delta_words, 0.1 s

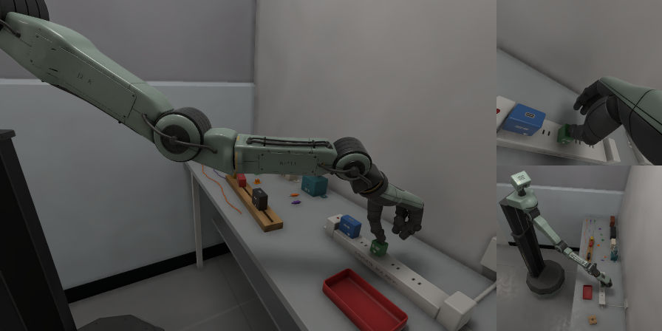R 364 357 484, 18 98 -3, 96 -17 21, 33, tips 19 33 148, 31 85 150, 8 85 150, -13 48 80. Base. Camera 1287, 1 36 93, 100 -3 0

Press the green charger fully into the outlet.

R left 11 down 23 away 1 tipleft 2 open 13t502488504i500501500m500501500r500500500 B500500500
